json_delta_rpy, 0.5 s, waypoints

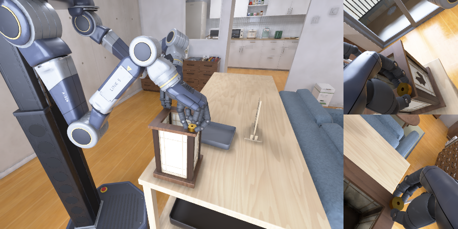R 464 -290 250, 0 0 -100, 94 -34 0, 18, tips 14 30 124, 24 64 126, 5 62 125, -10 40 59, -21 40 53. L 409 -123 249, 0 0 -100, 33 94 0, 17, tips 14 -30 124, 24 -61 125, 5 -63 125, -9 -40 59, -21 -40 53. Base. Camera 368 -698 512, 8 88 -47, 99 -11 -3

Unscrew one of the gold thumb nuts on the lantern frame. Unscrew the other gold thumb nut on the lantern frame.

{"right": {"position": {"x": 0.5, "y": -0.1, "z": 0.1}, "rotation": {"roll": -0.1, "pitch": -0.1, "yaw": 51.3}, "grip": 0.03, "thumb": {"thumb_x": 2.9, "thumb_y": 22.5, "thumb_z": -8.0}, "index": {"index_x": -2.0, "index_y": -13.6, "index_z": -4.5}, "middle": {"middle_x": 0.0, "middle_y": -8.5, "middle_z": -4.0}, "ring": {"ring_x": 0.0, "ring_y": 1.8, "ring_z": -3.5}, "little": {"little_x": 0.1, "little_y": 1.0, "little_z": -1.7}}, "left": {"position": {"x": -0.7, "y": -0.4, "z": 0.5}, "rotation": {"roll": 0.1, "pitch": 0.0, "yaw": 50.9}, "grip": 0.03, "thumb": {"thumb_x": 4.0, "thumb_y": -22.7, "thumb_z": -7.9}, "index": {"index_x": -2.2, "index_y": 10.2, "index_z": -3.5}, "middle": {"middle_x": -0.1, "middle_y": 10.1, "middle_z": -4.1}, "ring": {"ring_x": -0.5, "ring_y": -1.4, "ring_z": -2.2}, "little": {"little_x": 0.1, "little_y": -0.8, "little_z": -1.1}}, "base": {"forward": -0.2, "left": 0.1, "turn_left": 0.0}}
